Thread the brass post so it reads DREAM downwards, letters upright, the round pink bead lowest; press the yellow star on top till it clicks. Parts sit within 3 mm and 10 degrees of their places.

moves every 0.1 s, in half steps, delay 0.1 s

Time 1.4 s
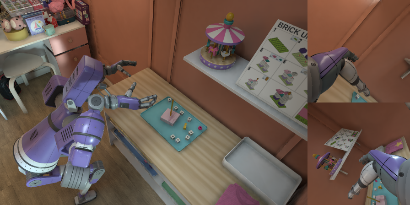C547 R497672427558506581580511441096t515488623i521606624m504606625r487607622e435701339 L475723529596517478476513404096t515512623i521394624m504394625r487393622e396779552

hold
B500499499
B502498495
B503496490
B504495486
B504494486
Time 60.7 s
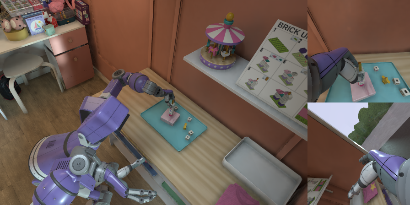C547 R503672326594506534533511406096t515488623i521606624m504606625r487607622e402701289 L541754483541587473446499416010t515472624i516439625m506455563r490457556e456739523

Lt499500500i499500500
Lt500501500i500499500
Lt500502500i500499500
Lt500502500i500498500
Lt500503500i500497500
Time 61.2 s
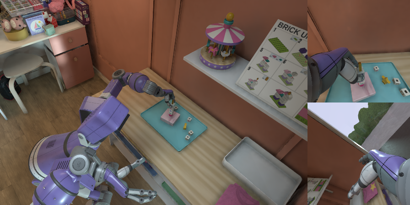C547 R503672326594506534533511406096t515488623i521606624m504606625r487607622e402701289 L541754483541587473446499416014t515475624i515436626m506455563r490457556e456739523

Lt500503500
Lt500501500i500496500m500499503r500501504
Lm500500506r500501505
Lt500499500m500500506r500501505
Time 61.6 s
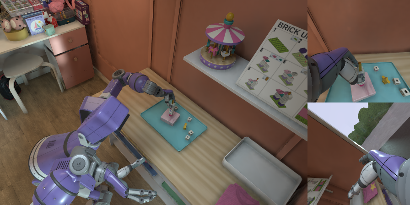C547 R503672326594506534533511406096t515488623i521606624m504606625r487607622e402701289 L541754483541587473446499416018t515477624i515432626m506455566r490458559e456739523

Lr500501505
Lm500502504r500501505
L488498504m500501504
L470494509m500501504
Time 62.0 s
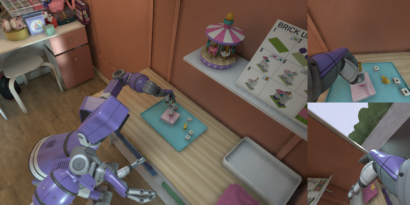C547 R503672326594506534533511406096t515488623i521606624m504606625r487607622e402701289 L541754483540587473446499416017t515476624i515431626m506457572r490459565e456739523

L452500497503502499500
L439512477506504502500
L443530452508506503500
L461542432509506504500
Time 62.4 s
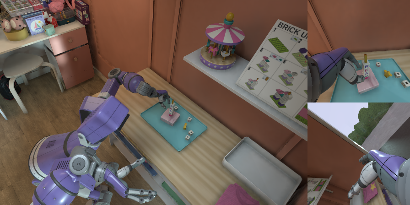C547 R503672326594506534533511406096t515488623i521606624m504606625r487607622e402701289 L529756479540588476444502417017t515476624i515431626m506457574r490459566e450738525

L497548424509506504500e571508482
L532546421508506503500e596508469
L559538431
L574534441503502502500
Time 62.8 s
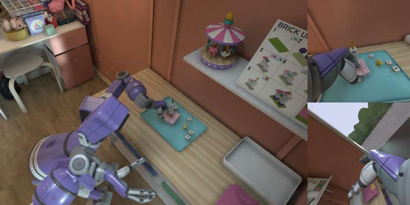C547 R503672326594506534533511406096t515488623i521606624m504606625r487607622e402701289 L534766464538590479441506420017t515476624i515431626m506457574r490459566e467740519

L581532445
L584530447
L580528449501502498500
L575524453503502499500e559510450
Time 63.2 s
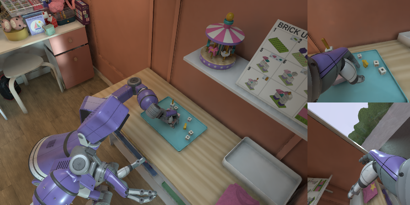C547 R503672326594506534533511406096t515488623i521606624m504606625r487607622e402701289 L550772453536591480440506420017t515476624i515431626m506457574r490459566e484745508

L563520462e547504457
L547514471
L528510482
L512504493
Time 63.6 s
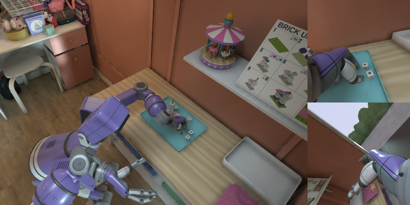C547 R503672326594506534533511406096t515488623i521606624m504606625r487607622e402701289 L561775446536591481440507421017t515476624i515431626m506457574r490459566e492746500

hold
hold
L500500500
L509510494
L518522488
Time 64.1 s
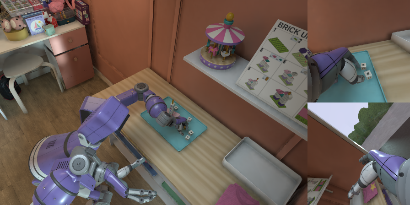C547 R503672326594506534533511406096t515488623i521606624m504606625r487607622e402701289 L561776446536591481440507421017t515476624i515431626m506457574r490459566e492746500

L522532484
L522536484500502500500
L518534488
L510526492
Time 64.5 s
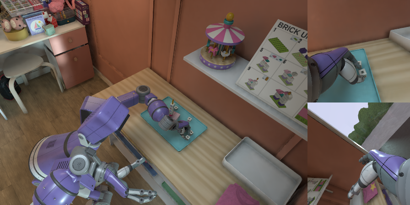C547 R503672326594506534533511406096t515488623i521606624m504606625r487607622e402701289 L566783442536591480439507421017t515476624i515431626m506457574r490459566e495750496

L504514498
hold
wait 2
Lt500496500i500506500
hold
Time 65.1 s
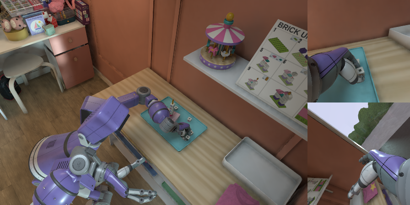C547 R503672326594506534533511406096t515488623i521606624m504606625r487607622e402701289 L566785442536591480439507421017t515476624i515431626m506457574r490459566e495750496

Lt500496500i500506500
Lt500496500i500506500
Lt500497499i500505498
Lt501489497i502512496m500500498r500500498
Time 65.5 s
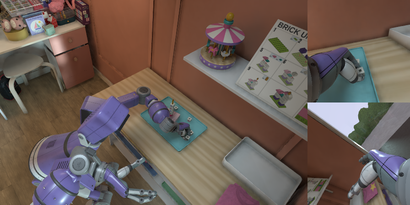C547 R503672326594506534533511406096t515488623i521606624m504606625r487607622e402701289 L566785442536591480439507421011t515473625i515437626m506457574r490459566e495750496

Lt501481494i503518493m500500497r500500497
Lt502480494i503518494m500500497r500500497
L499488502t502480494i503519493m500500497r500500497
L497470505m500500497r500500497
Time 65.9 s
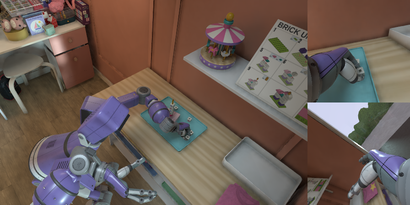C547 R503672326594506534533511406096t515488623i521606624m504606625r487607622e402701289 L566785442536591480439507421009t515472624i515438625m507457571r490459562e495750496

L491448513500498500500m500500497e495472508
L484428525500496500500m500500497r500499497e489462517
L479416536500496500500e482460524
L474416548500496500500m500500497r500499497e476464530
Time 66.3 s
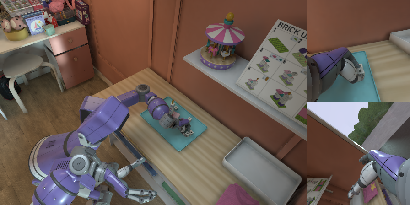C547 R503672326594506534533511406096t515488623i521606624m504606625r487607622e402701289 L564773446537591481440507420009t515472624i515438625m507456567r490459559e492744499

L470418554500496500500
L465418558499494502500m500500497r500499498
L461420561
L460426562500496500500
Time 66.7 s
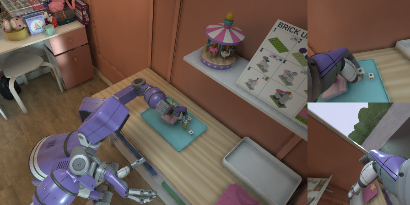C547 R503672326594506534533511406096t515488623i521606624m504606625r487607622e402701289 L557756457537591482443507418009t515472624i515438625m507456564r490458556e486737506

L458432566m500499499
L456434569
L455440571502498501500
L455448566e451486532
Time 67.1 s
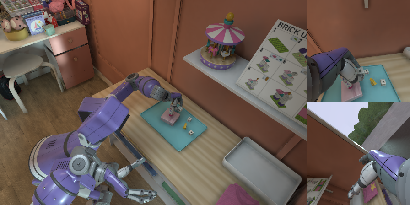C547 R503672326594506534533511406096t515488623i521606624m504606625r487607622e402701289 L548741471538591482444507417010t515472624i515438625m507456563r490457556e476734514

L463464554e452490526
L471482541
L484498525
hold
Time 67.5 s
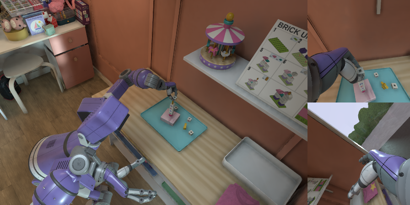C547 R503672326594506534533511406096t515488623i521606624m504606625r487607622e402701289 L541735482538591483445507417010t515472624i515438625m507455563r490457556e467733518

hold
hold
L500500500
L500502500
L502508504499500502500
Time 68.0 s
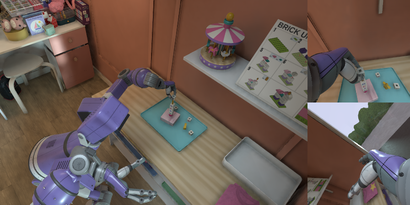C547 R503672326594506534533511406096t515488623i521606624m504606625r487607622e402701289 L541735482537591483445507417010t515472624i515438625m507455563r490457556e467733519

L504514505
L502516504499500502500
L502514501
L500516500
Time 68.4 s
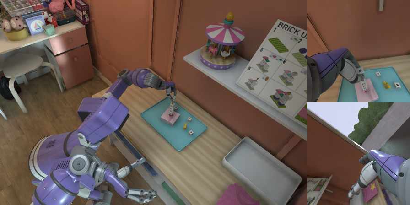C547 R503672326594506534533511406096t515488623i521606624m504606625r487607622e402701289 L541738483536591482445506417010t515472624i515438625m507455563r490457556e466734519

L500520500
hold
L500506500
hold
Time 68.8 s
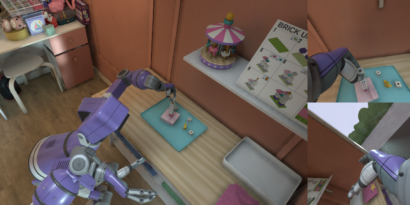C547 R503672326594506534533511406096t515488623i521606624m504606625r487607622e402701289 L541741483536591482445506417010t515472624i515438625m507455563r490457556e465735520

hold
L502516501
L502530501
L499532502
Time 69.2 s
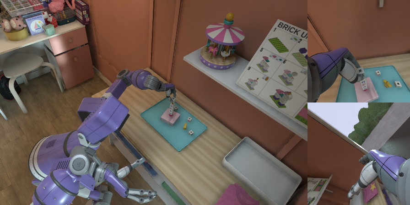C547 R503672326594506534533511406096t515488623i521606624m504606625r487607622e402701289 L541743483536591482445506417010t515472624i515438625m507455563r490457556e464736520

L499524502
L500514500
hold
hold
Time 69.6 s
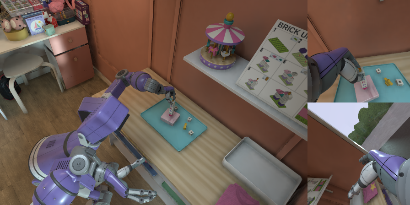C547 R503672326594506534533511406096t515488623i521606624m504606625r487607622e402701289 L541747483536591482445506417010t515472624i515438625m507455563r490457556e463737521

hold
Lt501489497i502509497
L502500501t499500500i500501500
Lt500501500i500499500
Lt500501500i499499500
Lt500501500i500498500
Lt500502500i500497500
Lt500504500i500495500m500500503r500501504
Li500495500m500501506r500502506
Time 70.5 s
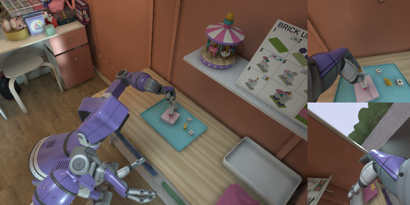C547 R503672326594506534533511406096t515488623i521606624m504606625r487607622e402701289 L541747483536591482445506417015t515475624i515435625m507455563r490457556e463737521

Lt500501500r500502507
Lt500499500m499500506r500501505
Lm499500506r500500504
hold
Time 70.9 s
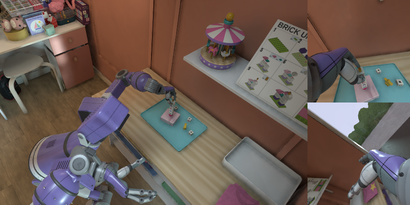C547 R503672326594506534533511406096t515488623i521606624m504606625r487607622e402701289 L541747483536591482445506417019t515477624i515430625m506456570r490460564e463737521

L492496505500502500500
L481488511503506502500
L485484509507512504500
L503486495515522507500
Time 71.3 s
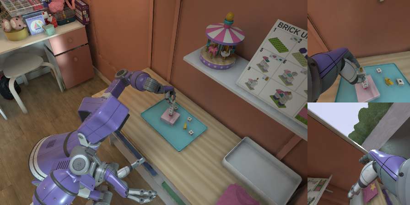C547 R503672326594506534533511406096t515488623i521606624m504606625r487607622e402701289 L539745484535592483442507419018t515477624i515430625m506457574r490459565e461736522

L526492481518530509500
L539498473520534510500
L544500469520534510500
L546502465519534507500e543490478
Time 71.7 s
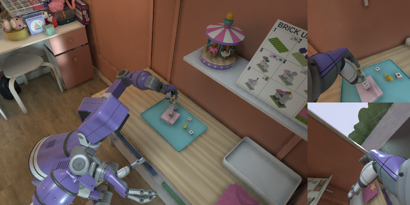C547 R503672326594506534533511406096t515488623i521606624m504606625r487607622e402701289 L544744481526596488426512434018t515477624i515430625m506457574r490459565e468736518

L546504465519532507500
L544508469521532509500
L540514471521532509500
L534522472519534507500
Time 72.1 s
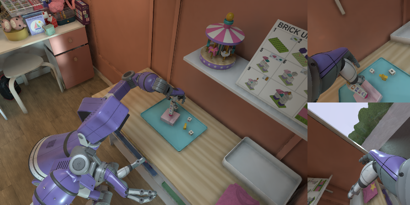C547 R503672326594506534533511406096t515488623i521606624m504606625r487607622e402701289 L553746474517598497412514455018t515477624i515430625m506457574r490459565e476735513

L531532475518534509500
L526538478518532509500
L522546481521532509500
L519552481521534509500
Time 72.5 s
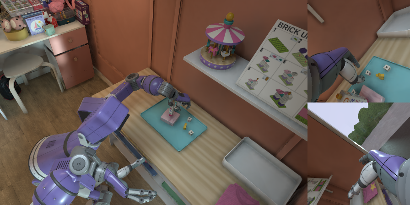C547 R503672326594506534533511406096t515488623i521606624m504606625r487607622e402701289 L559752470511599507403512480018t515477624i515430625m506457574r490459565e480736511

L516554482518534509500
L516554482518532509500e509508494
L518554483519532507500
L518550483519532507500
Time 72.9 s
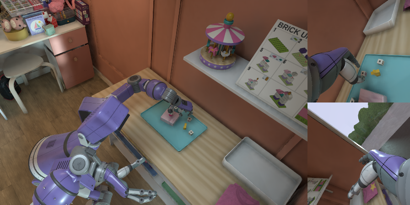C547 R503672326594506534533511406096t515488623i521606624m504606625r487607622e402701289 L562764466508598519400507505018t515477624i515430625m506457574r490459565e483739509

L514544485516526508500
L509532489513520506500
L506520494507512504500
hold
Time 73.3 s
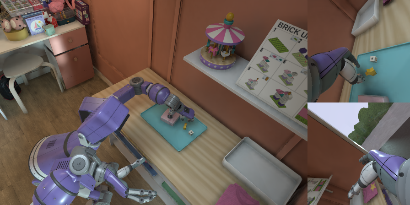C547 R503672326594506534533511406096t515488623i521606624m504606625r487607622e402701289 L565771464507596528403500522018t515477624i515430625m506457574r490459565e485740507

hold
hold
L498514496
L497528493
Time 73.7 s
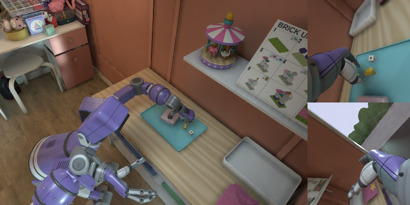C547 R503672326594506534533511406096t515488623i521606624m504606625r487607622e402701289 L565773464507596529403500523018t515477624i515430625m506457574r490459565e485741507

L498540492
L498542492
L497538493
L498526496498502499500
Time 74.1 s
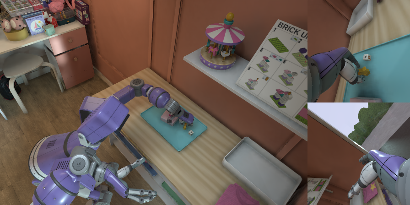C547 R503672326594506534533511406096t515488623i521606624m504606625r487607622e402701289 L565781462507596529403500523018t515477624i515430625m506457574r490459565e485744507

L498514499
L500506500
hold
hold
Lt500495500i500505500
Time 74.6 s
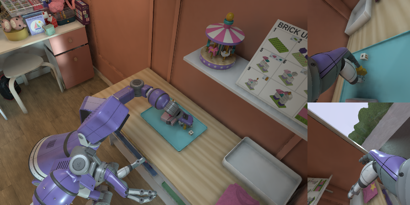C547 R503672326594506534533511406096t515488623i521606624m504606625r487607622e402701289 L565783462507596528403500524018t515477624i515430625m506457574r490459565e485745507

hold
Lt500495500i500505500
Lt500496500i500505500
Lt500496500i500505500
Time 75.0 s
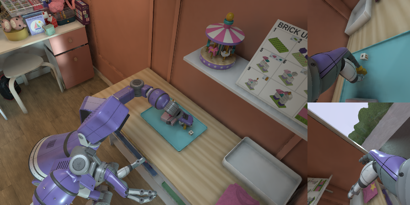C547 R503672326594506534533511406096t515488623i521606624m504606625r487607622e402701289 L565783462507596528403500524009t515471624i516436626m506457574r490459565e485745507

Lt500496500i500506500
Lt499496500i500506500
Lt500496500i501506500
Lt500499500
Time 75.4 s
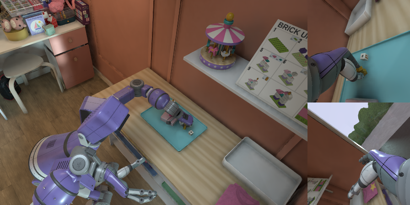C547 R503672326594506534533511406096t515488623i521606624m504606625r487607622e402701289 L565783462507596528403500524003t515467625i516442626m506457574r490459565e485745507

Lt501494498i501506497
Lt501489496i501511495m500500497r500500497
Lt502484495i502514495
L500488500i502513495m500500497r500500497
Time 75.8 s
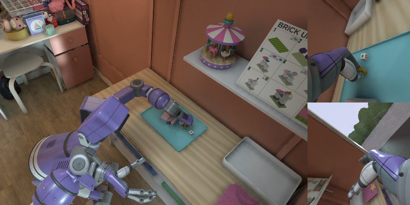C547 R503672326594506534533511406096t515488623i521606624m504606625r487607622e402701289 L565783462507596528403500524001t515466624i516443625m506456572r490459563e485745507

L499468502500502500500m500500497r500500497
L496440507501506498500t501486496m500500497e494472506
L490420515500510500500m500500497r500500497
L488402523500516500500
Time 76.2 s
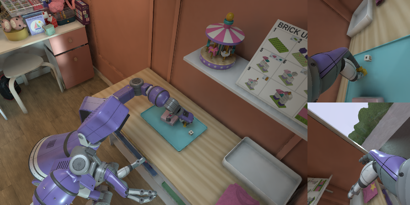C547 R503672326594506534533511406096t515488623i521606624m504606625r487607622e402701289 L564772463509596528404501528001t515466624i516443625m506456568r490459560e483740508

L485398526500522500500t502486495m500500497r500499497
L479398529502524501500
L471402534502522501500m500500497r500499498
L462404537500520500500
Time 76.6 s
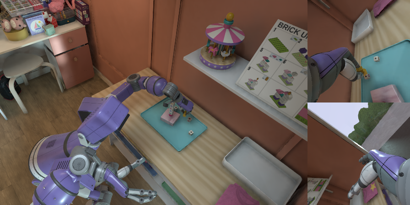C547 R503672326594506534533511406096t515488623i521606624m504606625r487607622e402701289 L560751469513595527410500543001t515466624i516443625m506456565r490458557e480735511

L450412541499518502500m500499497r500499499
Re499500502 L440424542499516502500e462478523
L434438543500512500500e455484526
L440462538500508500500e456494524
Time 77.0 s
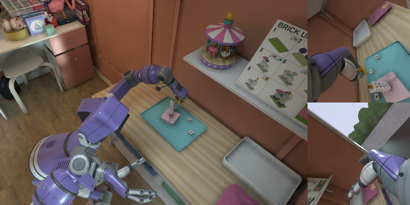C547 R503672326594506534533511406096t515488623i521606624m504606625r487607622e402701289 L548735478516596524415501553002t515465624i516443625m506455563r490457556e472731516

L454486527
L472502518501502503500
L488504507
hold
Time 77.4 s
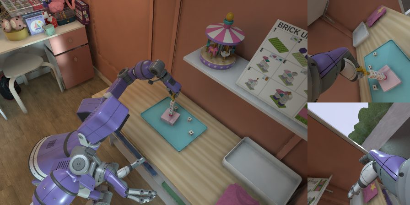C547 R503672326594506534533511406096t515488623i521606624m504606625r487607622e402701289 L541733482516596524416500555002t515465624i516443625m506455563r490457556e466731519

hold
hold
hold
L501504498503492499500
L502506497506484499500
